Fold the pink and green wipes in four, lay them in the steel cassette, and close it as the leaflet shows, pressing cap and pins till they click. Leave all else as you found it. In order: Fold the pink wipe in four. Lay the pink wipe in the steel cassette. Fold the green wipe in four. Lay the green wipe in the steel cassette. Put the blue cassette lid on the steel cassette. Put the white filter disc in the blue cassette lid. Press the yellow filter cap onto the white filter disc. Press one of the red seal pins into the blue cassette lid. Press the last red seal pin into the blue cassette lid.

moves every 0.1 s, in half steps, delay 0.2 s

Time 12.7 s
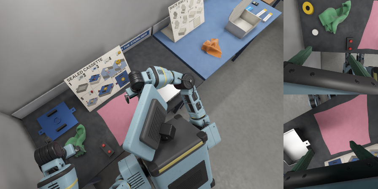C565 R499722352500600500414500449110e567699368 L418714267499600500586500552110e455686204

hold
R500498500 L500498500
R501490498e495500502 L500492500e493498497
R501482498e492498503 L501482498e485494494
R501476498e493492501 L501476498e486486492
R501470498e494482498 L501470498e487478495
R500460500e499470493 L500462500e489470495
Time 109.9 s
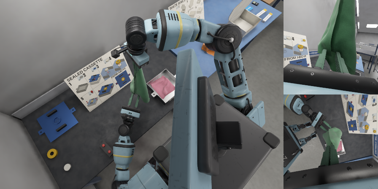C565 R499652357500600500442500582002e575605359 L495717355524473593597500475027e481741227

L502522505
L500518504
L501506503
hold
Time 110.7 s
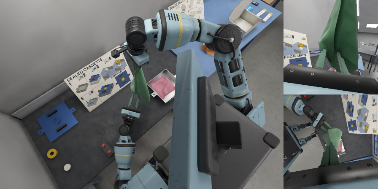C565 R499652357500600500442500582002e575605359 L496720355524473593597500475027e484742228

hold
hold
hold
hold
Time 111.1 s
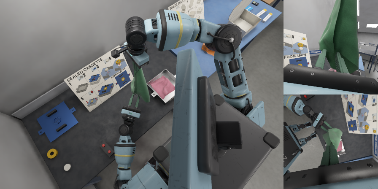C565 R499652357500600500442500582002e575605359 L496720355524474593597500475027e484742228

hold
hold
hold
hold
hold
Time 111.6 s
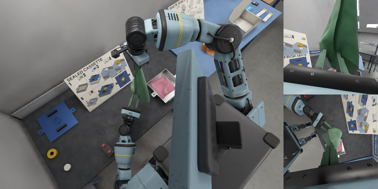C565 R499652357500600500442500582002e575605359 L496720355524474593597500475027e484742228

hold
hold
hold
hold
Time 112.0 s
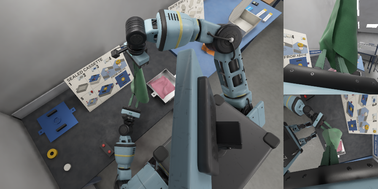C565 R499652357500600500442500582002e575605359 L496720355524474593597500475027e484742228

hold
hold
hold
hold
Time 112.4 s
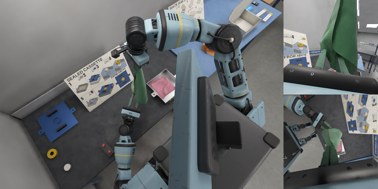C565 R499652357500600500442500582002e575605359 L496720355524474593597500475027e484742228

hold
hold
hold
hold
